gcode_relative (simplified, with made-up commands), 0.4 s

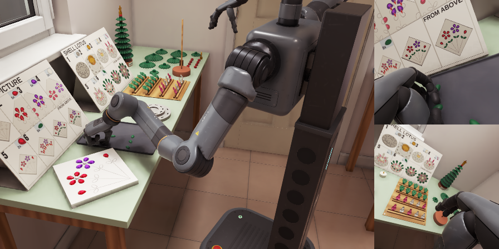R 418 -299 1096, 0 1 -100, 100 0 0, 96, tips 17 -13 122, 29 106 123, 6 107 125, -18 107 121. L 578 338 762, 11 -10 -99, -76 -65 -2, 0, tips 18 -33 107, 25 -56 109, 6 -44 71, -13 -40 63. Camera -251 1021 1455, 46 -73 -50, -83 -55 3

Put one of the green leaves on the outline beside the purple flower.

T2 G91 G1 X-2.9 Y-4.5 Z-6.0 A0.0 B0.0 C0.0 S0.0
